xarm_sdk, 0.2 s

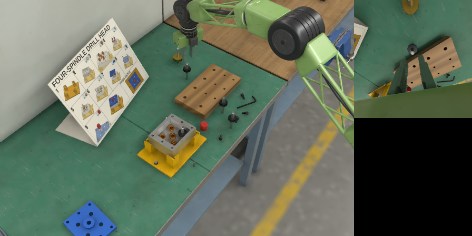R 1045 -308 121, 0 0 -100, -47 -88 0, 26. Base. Camera 445 811 1202, 33 -57 -75, -86 -50 0
arm.set_servo_cartesian([1044.7, -308.2, 121.4, 179.9, 0.2, -27.9])
arm.set_gripper_position(212)
base.move(0.0, 0.0, 0.0)

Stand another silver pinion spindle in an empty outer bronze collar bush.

arm.set_servo_cartesian([1045.6, -309.0, 113.1, 179.8, -0.1, -27.9])
base.move(0.1, 0.1, 0.0)
